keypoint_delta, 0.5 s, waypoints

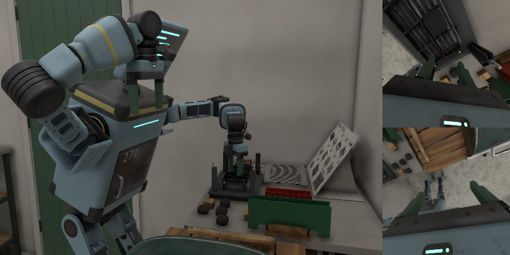R -118 90 823, 0 100 0, -41 0 -91, 110. L 179 412 1252, 0 100 1, 47 1 -88, 54. Base. Camera 532, 0 18 98, 100 2 0

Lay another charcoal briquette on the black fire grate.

R500500500 L459519405467499497532499499 B500500500
